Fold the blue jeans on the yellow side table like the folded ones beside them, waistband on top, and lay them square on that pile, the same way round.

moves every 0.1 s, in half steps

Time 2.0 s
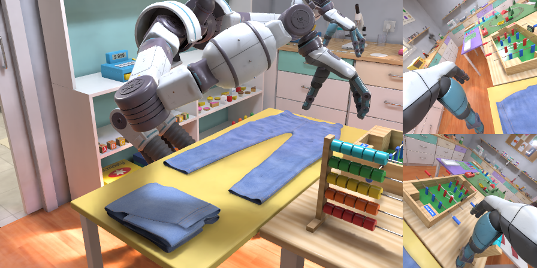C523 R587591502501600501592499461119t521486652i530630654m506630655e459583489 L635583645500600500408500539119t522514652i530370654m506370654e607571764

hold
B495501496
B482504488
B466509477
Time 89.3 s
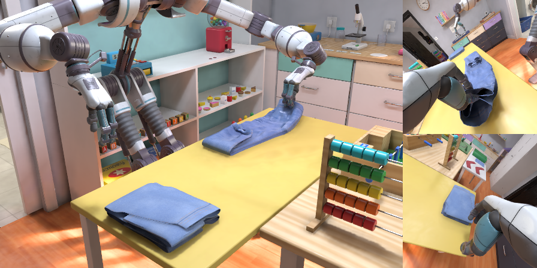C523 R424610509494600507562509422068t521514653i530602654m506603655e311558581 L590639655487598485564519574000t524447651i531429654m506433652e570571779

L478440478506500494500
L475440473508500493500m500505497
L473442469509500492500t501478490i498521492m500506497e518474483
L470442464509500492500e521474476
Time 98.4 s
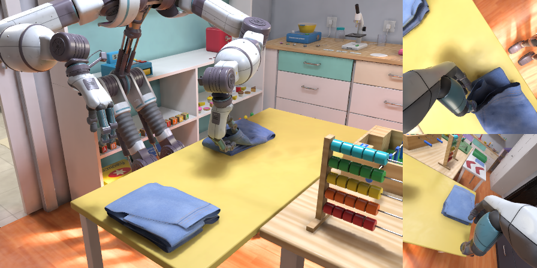C523 R424610509494600507562509422068t521514653i530602654m506603655e311559581 L520642571550565558542424549028t521466653i530417655m506418654e549565652

L499498498
L499498498
L497498495
L491500489t500501500m500499500
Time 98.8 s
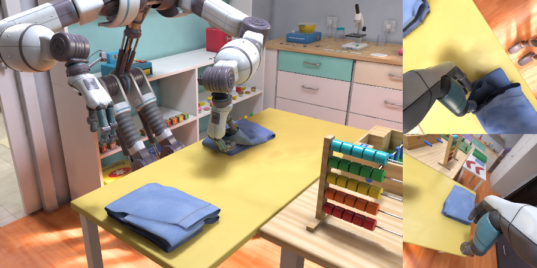C523 R424610509494600507562509422068t521514653i530602654m506603655e311558581 L520642570550565558542424549028t521466653i530417655m506418654e549565652

L485500481
L478500474t500502500i500499500m500498500
L476498470t500502501
L471498473t500503500i500498500m500498500
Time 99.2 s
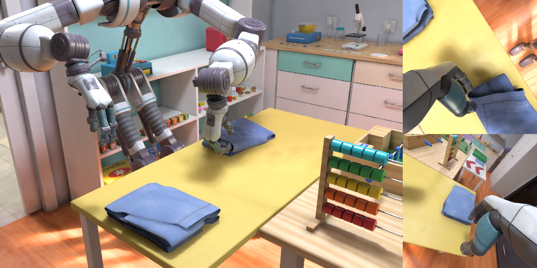C523 R424610509494600507562509422068t521514653i530602654m506603655e311558581 L515642565550564558542424549032t521468653i530416655m506416654e544565647

L473496485t500502500i500498500
L474492499498502501500
L477486509496500505500t500502500i500497500m500497500
L477478513494500506500i500498500m500498500
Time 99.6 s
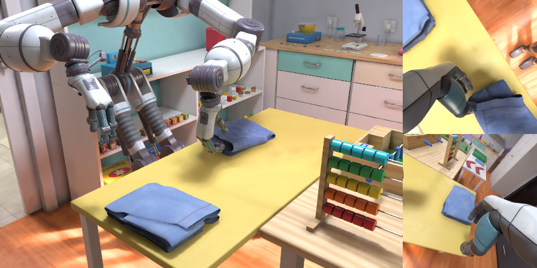C523 R424610509494600507562509422068t521514653i530602654m506603655e311558581 L510640565549566557544425550036t521470653i530414655m506414654e542566646

L476472514496500505500t500503500i500497500m500497500
L475468512496500505500t500502500i500499500e517486509
L476468511496500505500t500503500i500497500m500497500
L481472511i500499500m500499500
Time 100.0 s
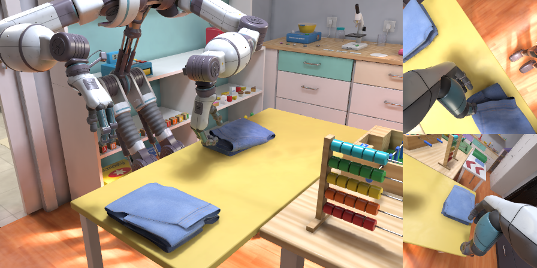C523 R424610509494600507562509422068t521514653i530602654m506603655e311558581 L505633567547570554546428553042t521473653i530411655m506411654e546564648

L484480509498500501500t500502500i500498500m500498500
L490486506498498501500
L495492503
hold
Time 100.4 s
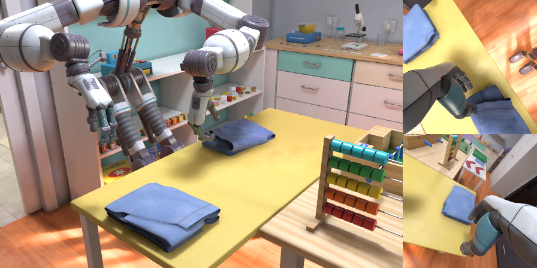C523 R424610509494600507562509422068t521514653i530602654m506603655e311558581 L503631569546571553546429554044t521474653i530410655m506409655e547563649

hold
L499502503500502500500
L495502507500504500500
L493506516500506500500
L490508522500508500500
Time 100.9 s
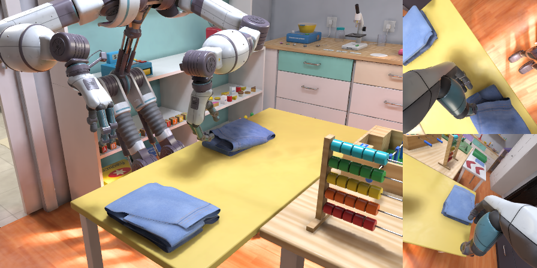C523 R424610509494600507562509422068t521514653i530602654m506603655e311558581 L502631570548571552547429552044t521474653i530410655m506409655e548564650

L486510529500510500500
L484510532501512502500
L482512536501512502500
L483514538502512499500
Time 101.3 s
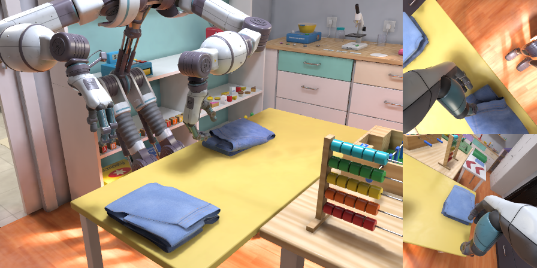C523 R424610509494600507562509422068t521514653i530602654m506603655e311558581 L499633576551571548552430548044t521474653i530410655m506409654e550566654

L481514539502514499500i500501500m500501500
L480512537500514500500
L480512537500512500500
L483512535501512502500e510502513
